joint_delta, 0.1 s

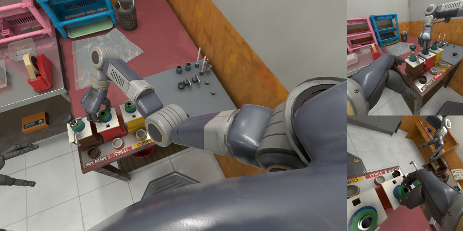R joints -36 52 23 40 20 -95 -103, 471 130 154, 3 5 -100, -56 83 3, 34, tips 15 20 124, 25 69 126, 6 70 125, -10 43 56, -22 42 51. L joints 97 23 -45 81 79 -102 -50, 349 374 192, 4 -61 -79, -92 28 -26, 96, tips 15 12 123, 21 -106 124, 4 -106 125, -13 -107 122, -28 -104 102. Torso joints 698. Base. Head -22 64. Camera 90 -21 763, 40 -16 -90, -37 -93 0

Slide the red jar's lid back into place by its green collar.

R512530492437488511508485t502519495i498489497m500491497r500500500l501499501 L500500500500500500500500
